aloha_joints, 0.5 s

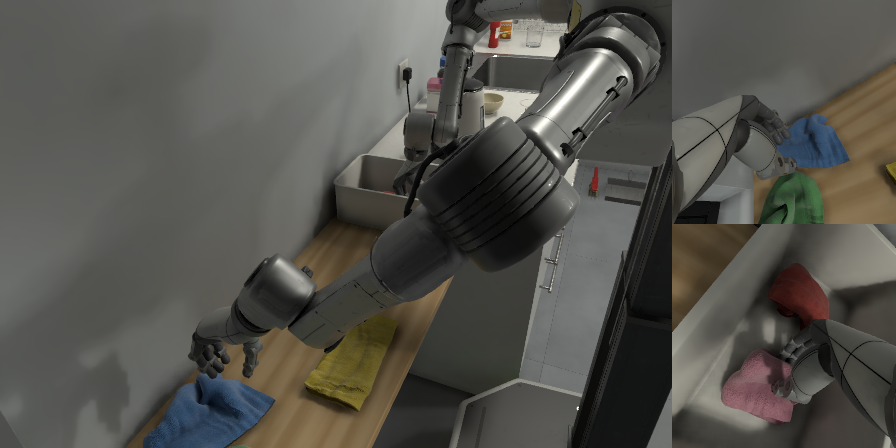R joints 67 54 -124 110 41 -40 107, 453 -252 39, -52 9 -85, 84 -13 -53, 29, tips 15 28 134, 25 73 136, 7 73 135, -11 73 131. L joints 36 90 -83 100 11 -14 89, 551 551 183, 3 0 -100, -100 -1 -3, 31, tips 15 -27 134, 25 -75 135, 6 -74 135, -11 -75 131. Torso joints 925. Camera 139 1014 818, 35 -77 -54, -92 -38 -6
[0.620, 1.574, -1.442, 1.744, 0.194, -0.244, 1.552, 0.30, 0.015, -0.027, 0.134, 0.025, -0.075, 0.135, 0.006, -0.074, 0.135, -0.011, -0.075, 0.131, 1.173, 0.943, -2.156, 1.922, 0.716, -0.700, 1.873, 0.27, 0.015, 0.028, 0.134, 0.025, 0.073, 0.136, 0.007, 0.073, 0.135, -0.011, 0.073, 0.131, 0.925]

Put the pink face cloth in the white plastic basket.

[0.623, 1.576, -1.444, 1.745, 0.197, -0.244, 1.551, 0.30, 0.014, -0.027, 0.134, 0.025, -0.075, 0.135, 0.006, -0.075, 0.135, -0.011, -0.075, 0.131, 1.073, 0.998, -2.077, 1.959, 0.325, -0.833, 2.035, 0.25, 0.015, 0.029, 0.134, 0.025, 0.071, 0.136, 0.007, 0.072, 0.135, -0.011, 0.073, 0.132, 0.924]
